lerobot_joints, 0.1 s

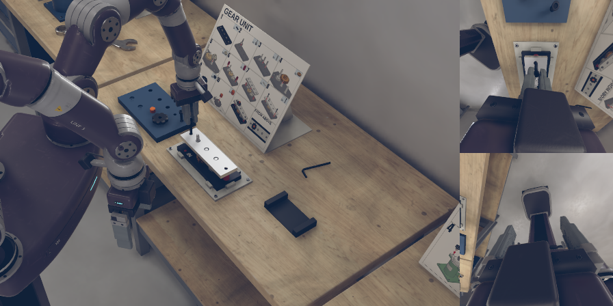R joints -36 -4 26 119 0 39 36, 285 -26 337, 0 0 -100, 0 -100 0, 94. L joints 67 41 34 85 1 21 62, 212 553 122, 0 -1 -100, 77 64 0, 12. Torso joints 885. Base. Camera 659 -737 1256, -18 71 -68, 97 25 0
{"right_j1.pos": -35.7, "right_j2.pos": -4.0, "right_j3.pos": 26.1, "right_j4.pos": 119.3, "right_j5.pos": 0.1, "right_j6.pos": 38.6, "right_j7.pos": 35.6, "right_grip.pos": 100, "left_j1.pos": 67.4, "left_j2.pos": 40.6, "left_j3.pos": 34.0, "left_j4.pos": 84.7, "left_j5.pos": 0.8, "left_j6.pos": 21.0, "left_j7.pos": 61.8, "left_grip.pos": 13, "t1.pos": 885.1, "forward.pos": 0.0, "left.pos": 0.0, "turn_left.pos": 0.0}

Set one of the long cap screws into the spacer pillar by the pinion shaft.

{"right_j1.pos": -35.7, "right_j2.pos": -4.0, "right_j3.pos": 26.1, "right_j4.pos": 119.3, "right_j5.pos": 0.0, "right_j6.pos": 38.6, "right_j7.pos": 35.6, "right_grip.pos": 100, "left_j1.pos": 67.4, "left_j2.pos": 42.4, "left_j3.pos": 34.4, "left_j4.pos": 83.6, "left_j5.pos": 0.8, "left_j6.pos": 19.8, "left_j7.pos": 61.7, "left_grip.pos": 0, "t1.pos": 885.1, "forward.pos": -0.1, "left.pos": -0.1, "turn_left.pos": 0.0}
